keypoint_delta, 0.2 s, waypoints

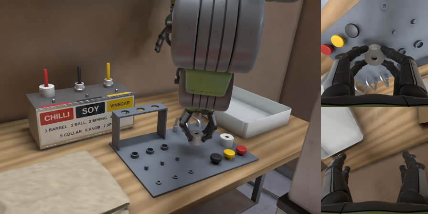R 75 244 1232, 0 100 0, -98 0 -22, 126, tips 18 -74 147, 18 74 147, -18 74 147, -18 -74 147. L 143 427 799, 1 100 0, -100 1 1, 26, tips 19 21 145, 18 -21 145, -18 -21 146, -18 22 146. Base. Camera 501, 3 39 92, 100 -6 0

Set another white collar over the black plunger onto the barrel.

R499500500501499500501499500 L456474494515499494484500503t499483494i500525490m500527488r500475489 B500500500
